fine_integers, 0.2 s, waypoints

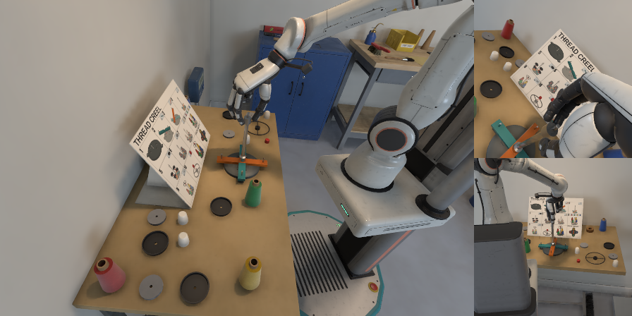R 437 -215 236, 0 -1 -100, 99 10 0, 30, tips 21 41 176, 34 92 178, 9 92 177, -14 57 94, -30 55 85. Base. Camera 634 458 666, -18 -72 -66, -98 18 8
43703,-21499,23591,20993,23295,-118,2959,2131,4094,17608,3381,9156,17803,930,9209,17743,-1439,5672,9403,-3026,5541,8467,0,0,0

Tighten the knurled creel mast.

43717,-21589,23570,17088,26383,30,2990,2153,4075,17590,3383,9238,17791,931,9206,17743,-1449,5690,9329,-2981,5544,8456,10,-3,0
